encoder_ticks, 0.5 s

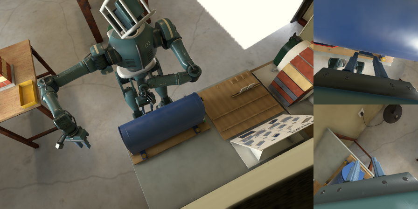R joints 121 78 -109 93 -87 85 48, 473 -473 1067, 29 0 -96, -53 -83 -16, 36. L joints 77 5 -86 108 62 -93 101, 365 -84 929, 27 -11 -96, -1 -99 11, 44. Torso joints 391. Base. Camera 935 -179 2023, -47 13 -87, 42 90 -9
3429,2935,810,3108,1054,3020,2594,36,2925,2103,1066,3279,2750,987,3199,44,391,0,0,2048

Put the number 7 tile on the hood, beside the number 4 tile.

3429,2935,809,3108,1054,3020,2594,36,2918,2111,1056,3274,2741,995,3189,38,391,0,0,2048
